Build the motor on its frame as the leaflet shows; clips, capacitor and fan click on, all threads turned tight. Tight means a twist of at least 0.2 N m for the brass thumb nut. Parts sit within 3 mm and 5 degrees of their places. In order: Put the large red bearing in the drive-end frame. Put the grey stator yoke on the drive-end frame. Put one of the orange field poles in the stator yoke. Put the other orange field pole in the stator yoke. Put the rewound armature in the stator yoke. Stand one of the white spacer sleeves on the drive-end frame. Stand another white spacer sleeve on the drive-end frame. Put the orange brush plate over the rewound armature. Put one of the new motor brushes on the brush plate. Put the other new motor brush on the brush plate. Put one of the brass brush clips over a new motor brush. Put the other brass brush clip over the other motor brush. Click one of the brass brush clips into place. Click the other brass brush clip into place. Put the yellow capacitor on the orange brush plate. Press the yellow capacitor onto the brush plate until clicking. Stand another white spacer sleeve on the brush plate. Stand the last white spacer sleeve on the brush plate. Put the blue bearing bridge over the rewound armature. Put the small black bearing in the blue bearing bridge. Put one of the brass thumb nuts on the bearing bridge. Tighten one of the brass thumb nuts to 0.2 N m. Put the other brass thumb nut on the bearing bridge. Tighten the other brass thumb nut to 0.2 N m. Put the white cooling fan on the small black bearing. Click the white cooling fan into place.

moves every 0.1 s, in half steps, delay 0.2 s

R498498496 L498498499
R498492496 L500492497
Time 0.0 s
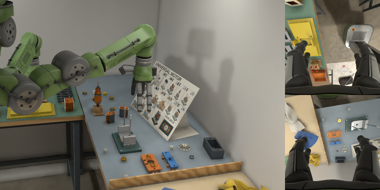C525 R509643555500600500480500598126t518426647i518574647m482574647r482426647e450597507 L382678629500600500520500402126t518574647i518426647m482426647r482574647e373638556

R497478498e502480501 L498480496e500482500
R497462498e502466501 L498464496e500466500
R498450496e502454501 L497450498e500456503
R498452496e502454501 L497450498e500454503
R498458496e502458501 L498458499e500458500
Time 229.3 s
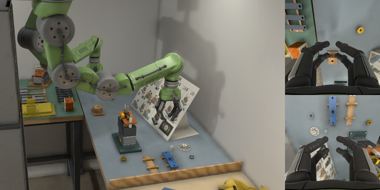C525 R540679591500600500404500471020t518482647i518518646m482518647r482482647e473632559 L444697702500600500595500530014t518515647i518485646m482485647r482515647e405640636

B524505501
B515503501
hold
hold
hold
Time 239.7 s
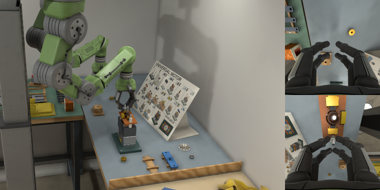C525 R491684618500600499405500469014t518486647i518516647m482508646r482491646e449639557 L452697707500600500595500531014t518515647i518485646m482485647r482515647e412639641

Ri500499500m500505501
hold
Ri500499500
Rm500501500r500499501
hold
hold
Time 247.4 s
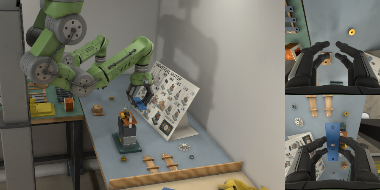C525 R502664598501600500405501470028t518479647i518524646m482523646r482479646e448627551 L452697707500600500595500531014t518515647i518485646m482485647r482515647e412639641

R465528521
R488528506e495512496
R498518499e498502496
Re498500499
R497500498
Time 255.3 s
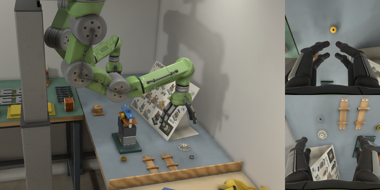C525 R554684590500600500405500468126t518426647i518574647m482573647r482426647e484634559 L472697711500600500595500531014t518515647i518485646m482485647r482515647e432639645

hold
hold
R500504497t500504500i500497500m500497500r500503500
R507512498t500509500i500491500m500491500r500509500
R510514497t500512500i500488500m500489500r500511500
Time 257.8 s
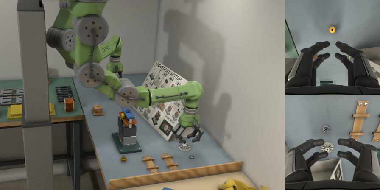C525 R565708585500600500405500468028t518475630i518520629m482520630r482480629e492639560 L472697711500600500595500531014t518515647i518485646m482485647r482515647e432639645

R509520494t500500501
R508520496
R506518495
R506516495
R505516496
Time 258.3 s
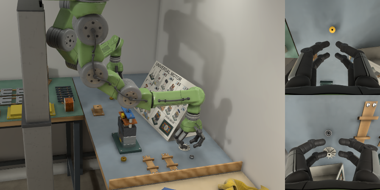C525 R568714584500600500405500468030t518477631i518523630m482523630r482478630e495640560 L472697711500600500595500531014t518515647i518485646m482485647r482515647e432639645

R505512496
R502510497
R502506497
R502506497
R502508497
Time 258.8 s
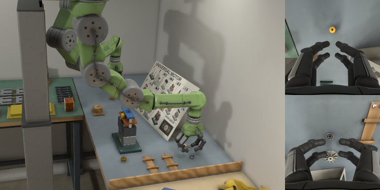C525 R569717584500600500405500468030t518477631i518523630m482523630r482477630e497640560 L472697711500600500595500531014t518515647i518485646m482485647r482515647e432639645

R502508497
hold
hold
hold
R502512501
R505524504
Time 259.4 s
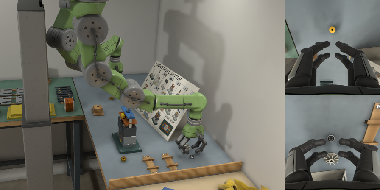C525 R570718583500600500405500468030t518477631i518523630m482523630r482477630e498640560 L472697711500600500595500531014t518515647i518485646m482485647r482515647e432639645

R503528502
R500522500
R498518499
R498512499
hold
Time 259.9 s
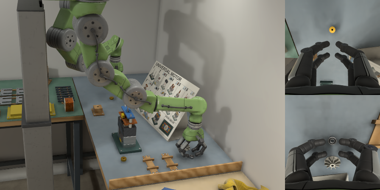C525 R571724584500600500405500468030t518477631i518523630m482523630r482477630e500640561 L472697711500600500595500531014t518515647i518485646m482485647r482515647e432639645

hold
Rt500504500i500498500m500497500r500502500
Rt500507500i500495500m500495500r500505500
hold
Ri500495500m500495500r500505500
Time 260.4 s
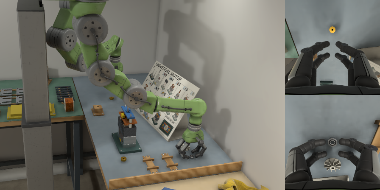C525 R571725584500600500405500468027t518479630i518522630m482521630r482478630e500640561 L472697711500600500595500531014t518515647i518485646m482485647r482515647e432639645

Rt500499500i500498500m500495500r500505500
Rt500497500i500501500m500495500r500505500
Rt500497500m500495500r500505500
Rm500495500r500505500
R498500499m500495500r500505500
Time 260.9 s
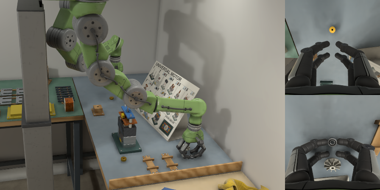C525 R571725584500600500405500468021t518481630i518518630m482514630r482486630e500640561 L472697711500600500595500531014t518515647i518485646m482485647r482515647e432639645

Rm500495500r500505500
Rm500495500r500505500
Rm500495500r500505500
Rt500504499i500498499m500499499r500501499
Rt500506499i500494498m500496497r500504497
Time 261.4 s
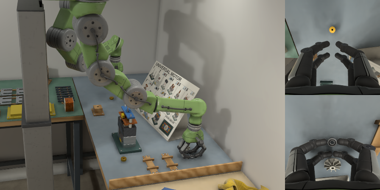C525 R571725584500600500405500468023t518480630i518519630m482507630r482493630e500640561 L472697711500600500595500531014t518515647i518485646m482485647r482515647e432639645

Rt500507498i500492497m500495496r500506496
Ri500493498m500494497
hold
hold
R498480499
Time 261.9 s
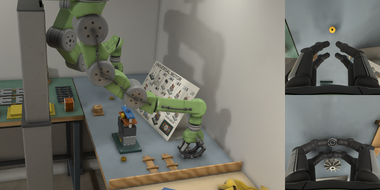C525 R571725584500600500405500468017t518484630i518517630m482506629r482494629e500640561 L472697711500600500595500531014t518515647i518485646m482485647r482515647e432639645

R496456499
R488432503
R471420509
R450418513
R431424519
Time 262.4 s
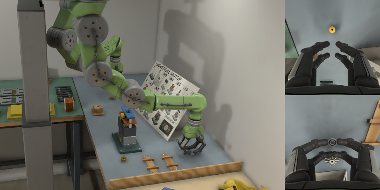C525 R569715584501600500405501468017t518484630i518517630m482506630r482494629e495640560 L472697711500600500595500531014t518515647i518485646m482485647r482515647e432639645

R421434523
R414440526
R411446526
R409448525
R409450525
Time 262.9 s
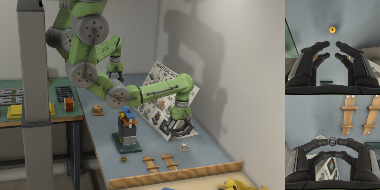C525 R550697590501600500405501468017t518484630i518517630m482506630r482494629e478640557 L472697711500600500595500531014t518515647i518485646m482485647r482515647e432639645

R408450527500502503500
R408448527
R408448527
R408448527
R408450527499500502500
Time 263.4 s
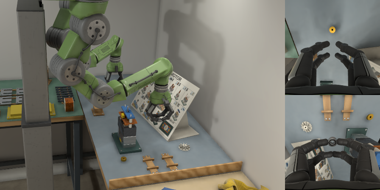C525 R526683597501600501405501469017t518484630i518517630m482506630r482494629e464637552 L472697711500600500595500531014t518515647i518485646m482485647r482515647e432639645

R408450527
R409454525
R415464524
R427478521
R453500513
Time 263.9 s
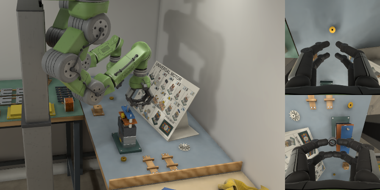C525 R503671604501600500405501469017t518484630i518517630m482506630r482494629e457632546 L472697711500600500595500531014t518515647i518485646m482485647r482515647e432639645

R479518505
R494518501
hold
hold
hold
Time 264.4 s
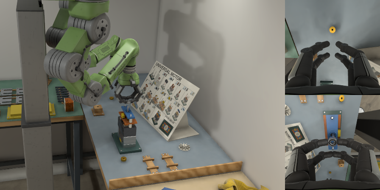C525 R495672607501600500405501469017t518484630i518517630m482506630r482494629e457634544 L472697711500600500595500531014t518515647i518485646m482485647r482515647e432639645

R496508495
R493516492
R495522494
R498524496
R503530500
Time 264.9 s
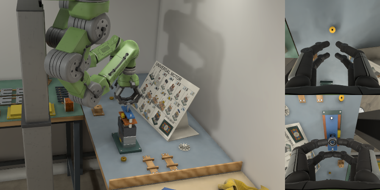C525 R494675606500600500405500469017t518484630i518517630m482506630r482494629e456635543 L472697711500600500595500531014t518515647i518485646m482485647r482515647e432639645

R503532502
R502526501
R498516499
R498508499502502501500
hold
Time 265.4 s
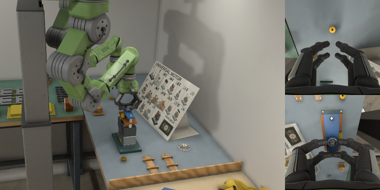C525 R495681606500600500405500469017t518484630i518517630m482506630r482494629e456639543 L472697711500600500595500531014t518515647i518485646m482485647r482515647e432639645

R500502497500500500500
hold
Rt500503499i500495498m500496498r500504498
Rt500501500i500498500m500499500r500501500
Rt500499500i500501500m500501500r500499500
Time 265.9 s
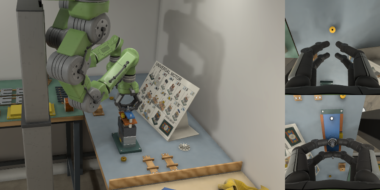C525 R495682606500600500405500470017t518484630i518517630m482506630r482494629e456640543 L472697711500600500595500531014t518515647i518485646m482485647r482515647e432639645

Rt500498500i500501500m500501500r500499500
Rt500498500i500502500m500502499r500498499
Rt500497500i500503500m500502499r500498499
Rt500494501i500507501m500507500r500493500
Rt500492501i500510501m500513501r500487501
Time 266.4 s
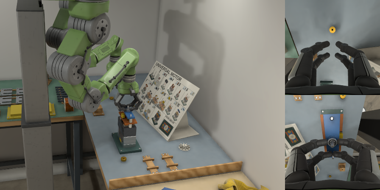C525 R495682606500600500405500470020t518482629i518519629m482508629r482492629e456640543 L472697711500600500595500531014t518515647i518485646m482485647r482515647e432639645

Rt500492501i500510501m500512501
R498500499t500499501i500505501r500492501
Rt500503500i500499500
Rt500504500i500495500
Ri500494500
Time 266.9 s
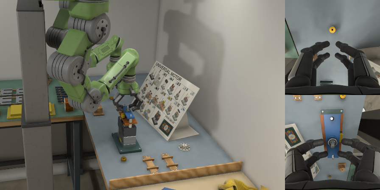C525 R495682606500600500405500470036t518476631i518528630m482521630r482479631e456640543 L472697711500600500595500531014t518515647i518485646m482485647r482515647e432639645

hold
hold
R498478499 L506502509
R498456499 L513510520500498500500
R500432500 L511536526500494500500
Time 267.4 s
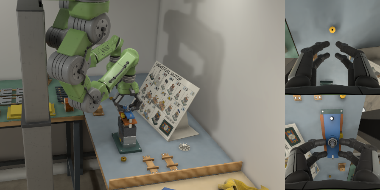C525 R495679606500600500405500470028t518478630i518522630m482522630r482478631e456639543 L473697712500600500595500531014t518515647i518485646m482485647r482515647e432639646

R507418498t500502500i500497500m500497500r500503500 L503560527500490500500
R531418488t500504500i500495500m500495500r500505500 L487564525501486498500
R560432480r500505500 L469554522501484498500
R581454471t500504500i500495500m500496500r500504500 L467540515501486498500
R592474466m500497500e527478530 L474524511503490500500
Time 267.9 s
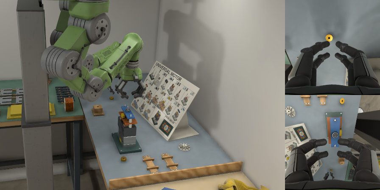C525 R501662604500600500405500470021t518481630i518518630m482518630r482482631e458626546 L471710719500600499592500540014t518515647i518485646m482485647r482515647e435643651

R601490465t500503500e538492533 L486510505
R603496464t500500499i500497499m500497499r500503499e546496532
R602498466t500501500i500499500m500499500r500501500 L500500497500500500500
R599500464i500498499m500498499r500502499
R595500456i500501501m500501501r500499501
